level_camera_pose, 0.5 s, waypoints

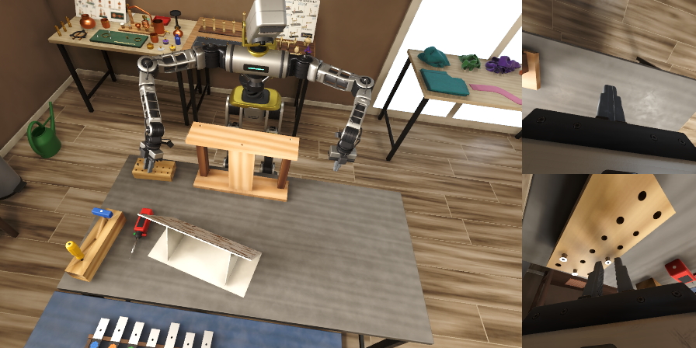R -449 1095 878, -28 91 -31, 74 0 -67, 20. L 425 1010 866, 0 100 0, 100 0 -8, 0. Base. Camera 1921, 6 78 62, 100 -8 0
R388774470472591469574500433020 L606753467500600500600500492000 B500500500

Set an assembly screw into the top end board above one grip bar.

R388774470472591469574500433000
